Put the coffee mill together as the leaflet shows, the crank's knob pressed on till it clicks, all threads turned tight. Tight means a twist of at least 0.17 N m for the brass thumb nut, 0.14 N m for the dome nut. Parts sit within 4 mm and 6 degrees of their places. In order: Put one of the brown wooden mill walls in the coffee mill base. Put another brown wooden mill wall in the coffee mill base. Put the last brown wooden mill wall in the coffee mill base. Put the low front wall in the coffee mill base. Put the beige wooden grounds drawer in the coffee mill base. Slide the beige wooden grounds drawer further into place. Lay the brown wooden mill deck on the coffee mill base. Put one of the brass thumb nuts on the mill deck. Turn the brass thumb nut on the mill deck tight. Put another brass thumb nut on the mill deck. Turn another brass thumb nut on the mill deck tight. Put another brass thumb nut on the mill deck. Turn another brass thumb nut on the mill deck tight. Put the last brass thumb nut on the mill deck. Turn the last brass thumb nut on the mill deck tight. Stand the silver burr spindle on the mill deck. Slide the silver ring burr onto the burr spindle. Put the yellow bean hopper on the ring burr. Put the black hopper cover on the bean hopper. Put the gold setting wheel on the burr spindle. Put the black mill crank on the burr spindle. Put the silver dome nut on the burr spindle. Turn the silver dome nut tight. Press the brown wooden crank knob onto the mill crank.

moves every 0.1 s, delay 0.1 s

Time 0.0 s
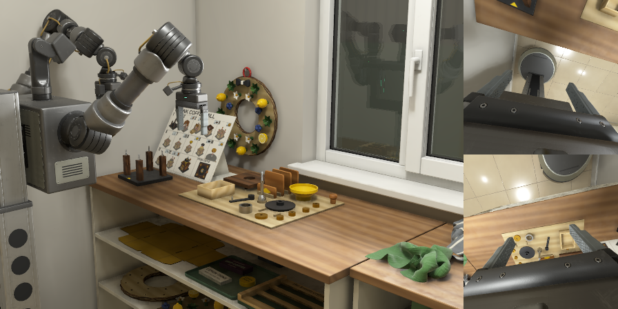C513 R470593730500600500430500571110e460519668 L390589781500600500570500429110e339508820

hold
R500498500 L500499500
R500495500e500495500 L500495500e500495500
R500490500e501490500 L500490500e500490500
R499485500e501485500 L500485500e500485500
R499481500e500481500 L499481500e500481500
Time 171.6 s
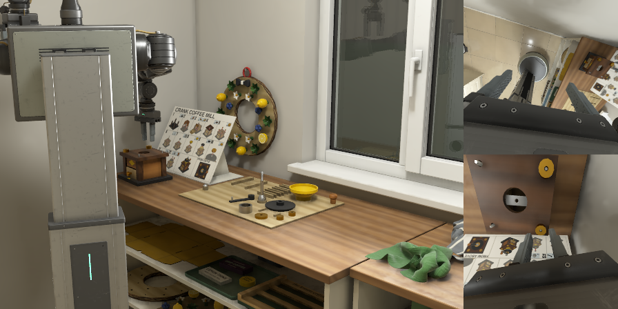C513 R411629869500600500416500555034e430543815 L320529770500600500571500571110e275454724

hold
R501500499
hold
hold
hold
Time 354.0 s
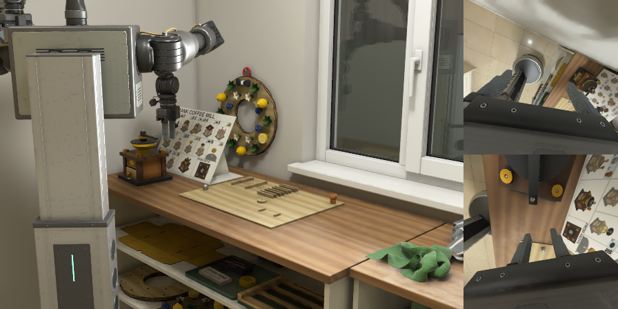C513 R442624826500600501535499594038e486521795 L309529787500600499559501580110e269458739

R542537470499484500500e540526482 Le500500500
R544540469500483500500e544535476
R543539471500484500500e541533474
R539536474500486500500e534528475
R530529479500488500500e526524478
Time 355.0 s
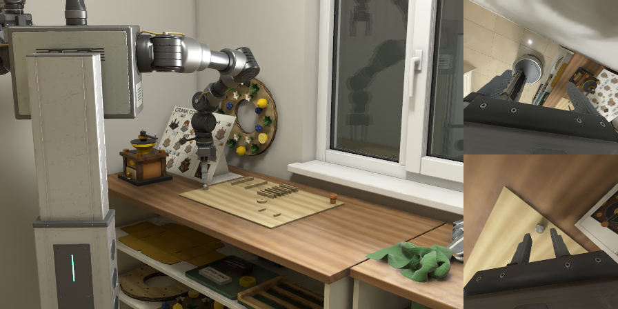C513 R475654805500600500492500600038e512542779 L309529787500600499559501581110e269458739

hold
R500500499
hold
R500500500
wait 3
R500505500
R500512500500501500500
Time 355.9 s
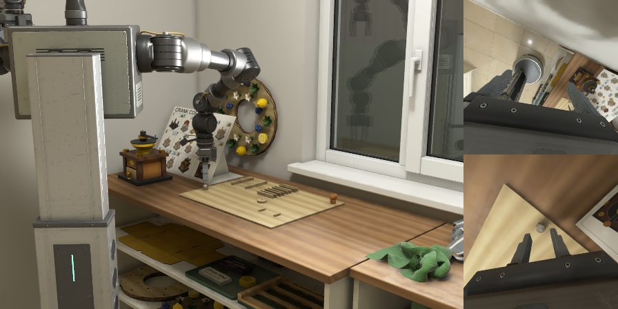C513 R475654805500600500492500600038e512543779 L309529787500600499559501580110e269458739

R499519500
R499523501
R500519500
R500512500
hold
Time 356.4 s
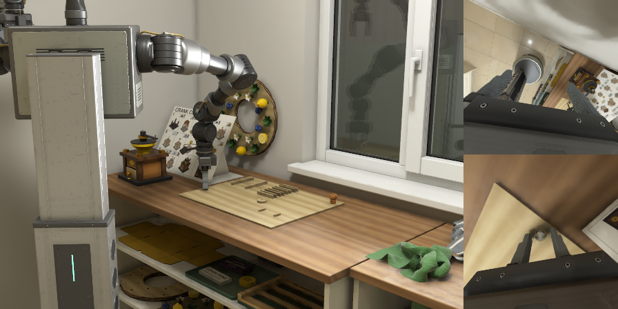C513 R475663805500600500493500600038e509549779 L309529787500600499559501580110e269458739

hold
hold
R500500500500500500462
hold
hold
hold
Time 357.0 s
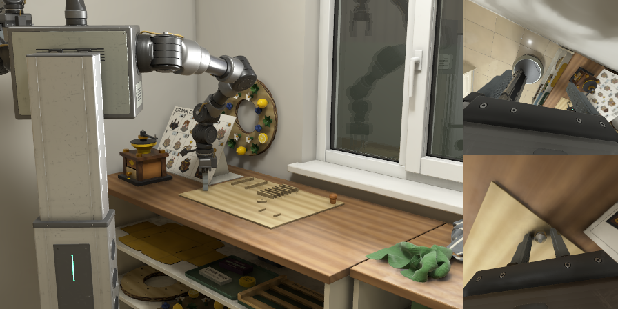C513 R475664805500600500493500600025e509550779 L309529787500600499559501581110e269458739

hold
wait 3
R500496500
R499492500
R497482502
R494473504500499500500
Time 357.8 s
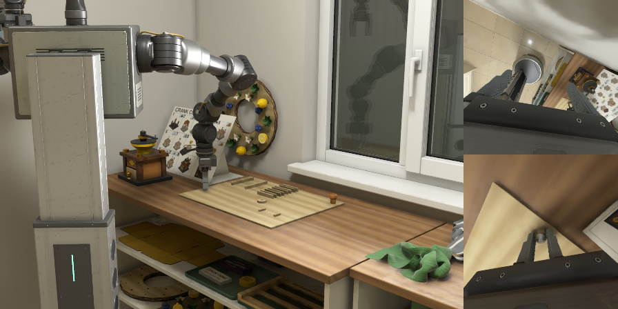C513 R475662805500600500493500600023e510547779 L309529787500600499559501581110e269458739

R487466510500496500500
R480464515500493500500
R472463520500492500500
R467463523500491500500
R466464525499490499500
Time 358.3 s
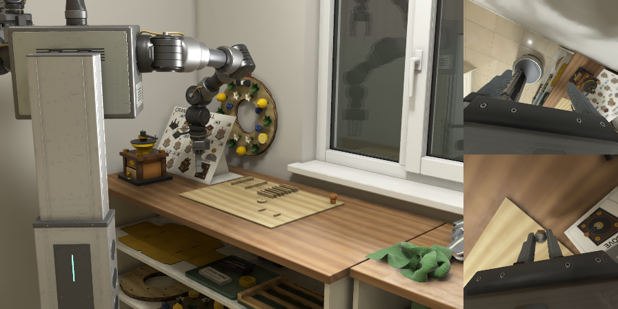C513 R466645811499600500485499599023e507538784 L309529787500600499559501581110e269458739

R465463526500489499500e467474523
R465463526500489500500
R464463526500489500500
R461463528500489500500
R458464531500488500500
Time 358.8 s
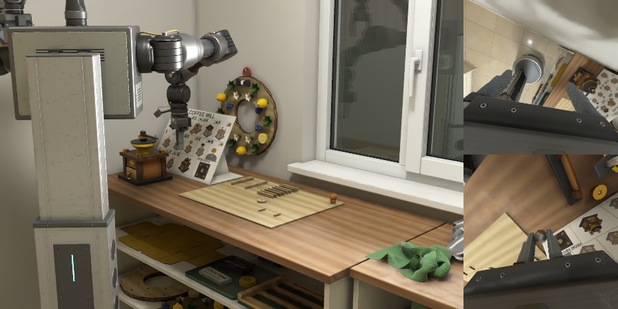C513 R445624825500600500464500593023e486523795 L309529787500600499559501580110e269458739

R455467533500487500500
R454472534500486500500
R455478533500486500500
R459483530501487500500
R465488525501489500500
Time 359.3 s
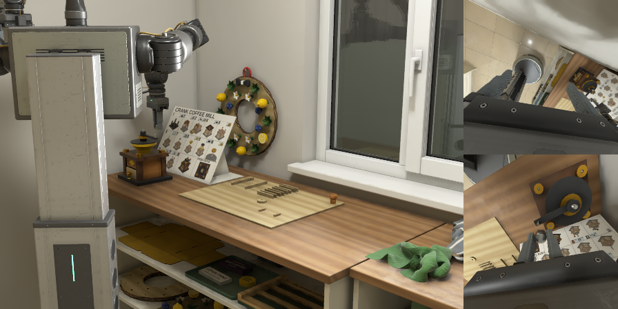C513 R421609842500600499442501581023e457516800 L308529787500600499559501581110e269458738

R472493521501492500500
R481496515500494500500
R488498509500496500500
R495499504
hold
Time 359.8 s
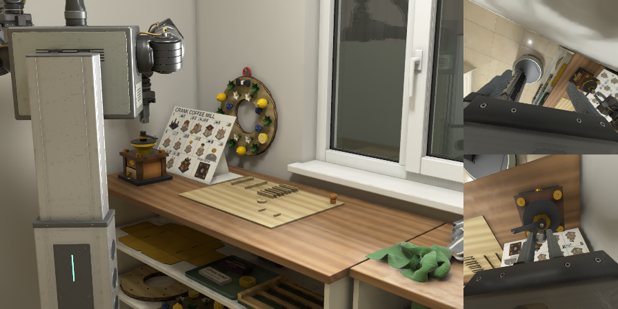C513 R409606850500600500432500574023e441517800 L308529787500600499559501580110e269458738

R501500500
hold
hold
hold
hold
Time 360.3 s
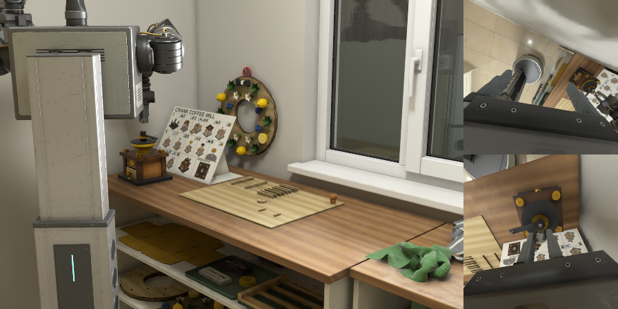C513 R410606851500600500433500574023e441517800 L309529787500600499559501580110e269458739

hold
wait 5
R500503498
R499507498
R498511498
R498513498
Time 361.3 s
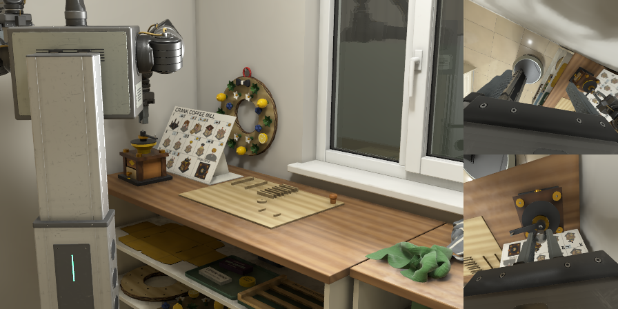C513 R409608850500600500433500574023e441519800 L309529787500600499559501581110e269458738

R499513498
R500511499
R500507499
R500504500
hold
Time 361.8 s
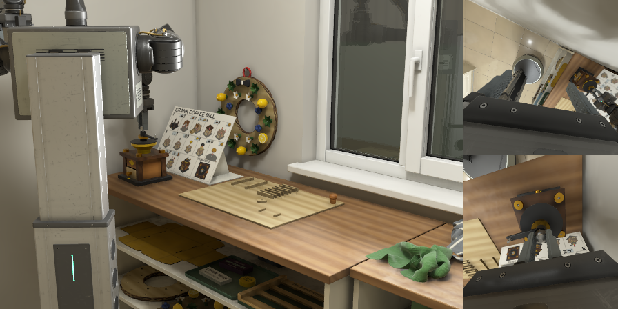C513 R409613849500600500433500574021e440522800 L309529787500600499559501581110e269458738

hold
hold
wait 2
R500502499
R500505499500504500500
R500506500500524501500
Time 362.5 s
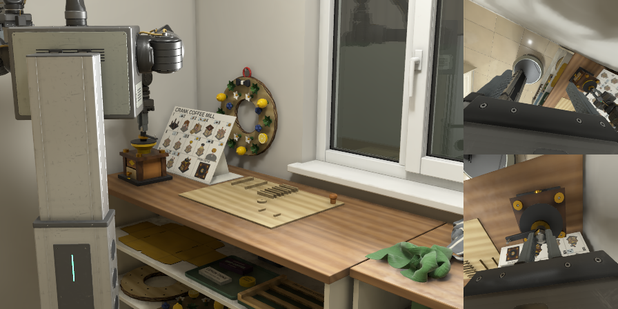C513 R409614850501600500434500575021e440523800 L309529787500600499559501581110e269458739

R500506500500547501500
R501506501500557501500
R501506501500559500500
R501506501500560500500e499510501
R501506500500561500500e501505500
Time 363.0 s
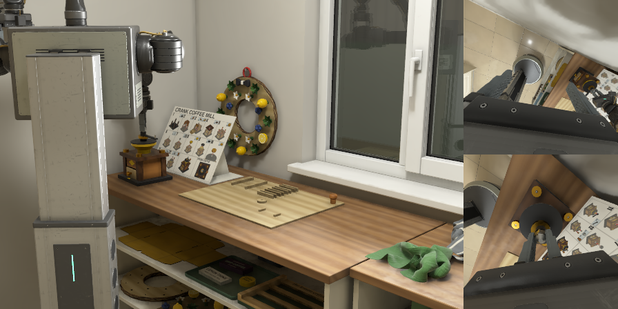C513 R409614850500600500525500597021e440528800 L309529787500600499559501581110e269458739

R501506500500561500500e501504500
R502506501500561500500e501504500
R502506501500561500500e501503500
R502506500500560500500e503502501
R502506500500561500500e504502499
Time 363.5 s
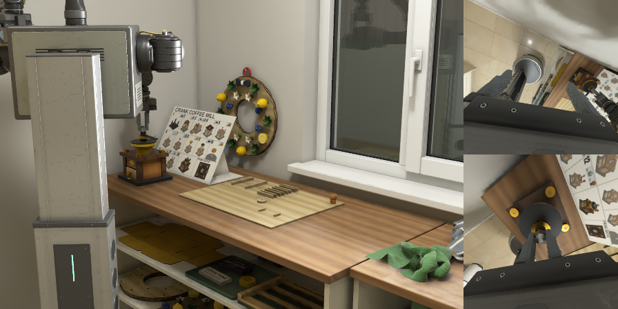C513 R409614849500600500598500521021e441528801 L308529787500600499559501581110e269458739

R502506500500561500500e503502501
R502506500500561500500e502503501
R502506500500561499500e500503499
R502506500500561499500e500503500
R502506500500561500500e501503501
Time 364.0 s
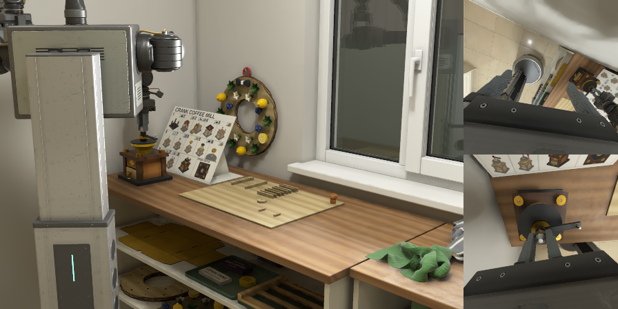C513 R409614849500600501562501422021e441528801 L308529787500600499559501580110e269458739

R502506500499560500500e501502500 Le498500500
R502506499499560500500e500502501
R501506499499561499500e499504500
R501506499499561500500e499504500 Le500500499
R501506499499560500500e499504500
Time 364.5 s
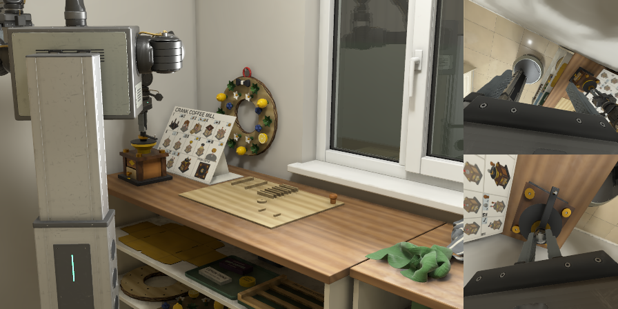C513 R409614849500600501458500409021e442528801 L308529787500600499559501580110e269458739

R501506499499560500500e498503501
R501506499499561500500e499504500
R501506499499560500500e499504501
R501506499499560500500e499507500
R501505500499556500500e498510499
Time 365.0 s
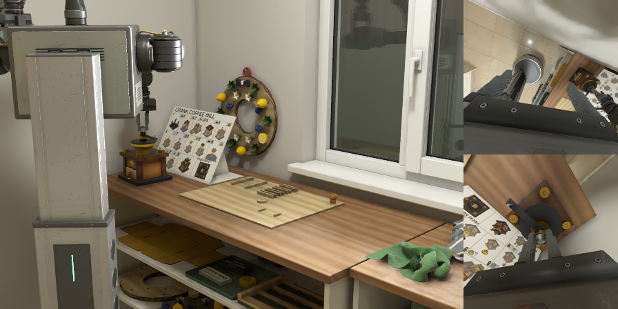C513 R409614849500600501401500485021e441528801 L308529787500600499559501580110e269458739

R501503500499537500500e498507499
R501500499500514500512
hold
hold
hold
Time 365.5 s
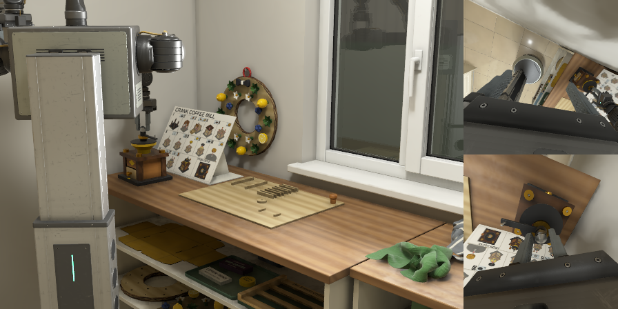C513 R409614849500600500404500528033e442529801 L309529787500600499559501581110e269458739

R500499500500496500500
R500498500500475500500
R500497500500453500500
R500497500500442500500
R500496500500441500500
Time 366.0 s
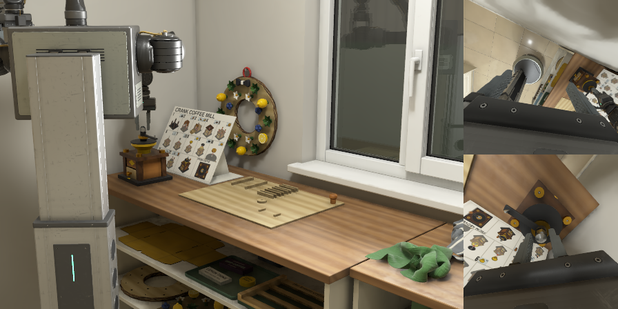C513 R409613849500600500404500471033e442526801 L309529787500600499559501580110e269458739

R501496500500440500500e499484499
R501496500500441500500e498481499
R500497500500441500500e497486499
R500497500500441500500
R500499499500440500500e501497500
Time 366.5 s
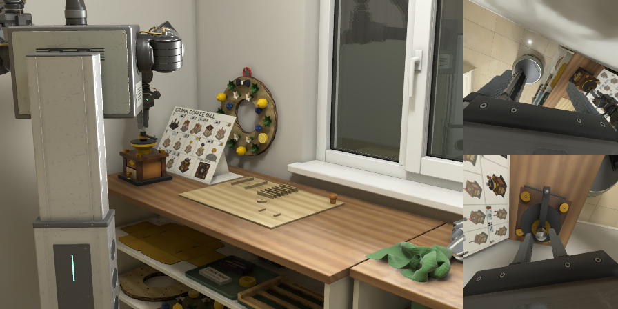C513 R409612849500600500482500402033e441518800 L309529787500600499559501580110e269458739

R500499500501440500500e502500500
R501500500501439500500e501501500
R500499500500439500500e499500500
R500500500500440500500e500500500
R500501500500440500500e500500500
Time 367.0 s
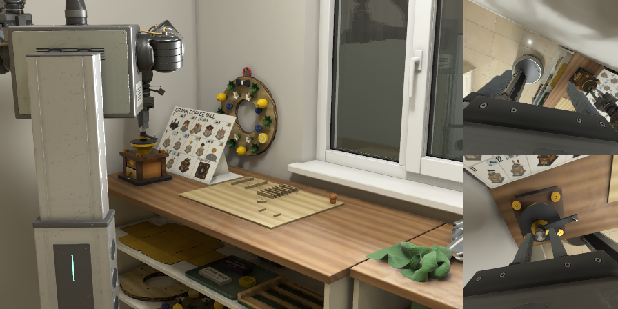C513 R409612849500600500580500440033e441519800 L309529787500600499559501580110e269458739

R500499500500439500500e499499500
R500500500500440500500e499500500
R500500500501440500500e501501500
R500500500500439500500e502501501
R500499500500440500500e500500500
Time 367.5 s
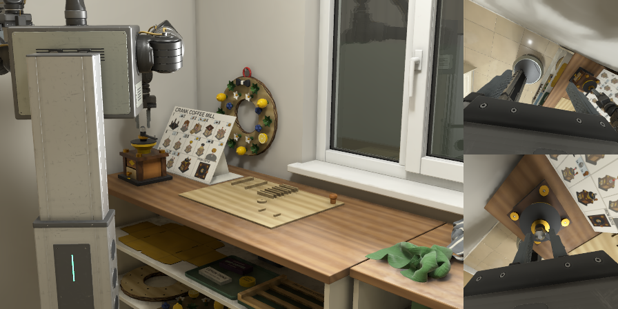C513 R409611850500600500589500546033e441518800 L309529787500600499559501581110e269458739

R500500500500440500500e500500500
R500500500500440500500e500499500
R500500500500443500467e502501501
R500500500500464500500
R501500500500488500500
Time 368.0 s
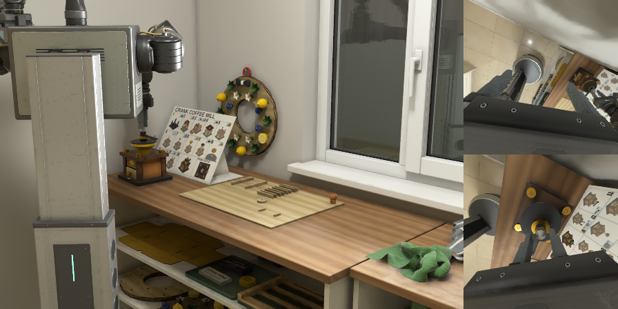C513 R409611850500600500513500599032e441519800 L309529787500600499559501581110e269458739

R500500499500498500500
hold
hold
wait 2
R500503500
R500505500500504500500
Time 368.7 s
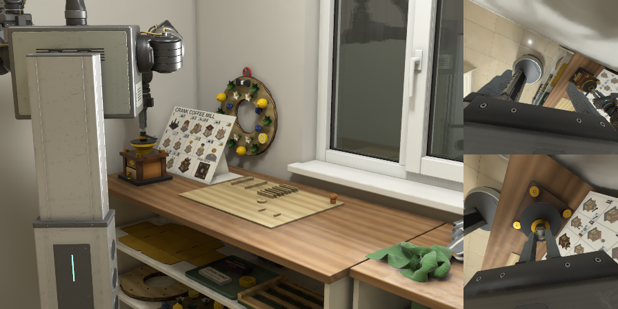C513 R409612850500600500511500599019e441519800 L309529787500600499559501580110e269458739

R500506500500524500500
R500506500500547500500
R500506500499558500500
R500506501499560500500
R501506500500560500500
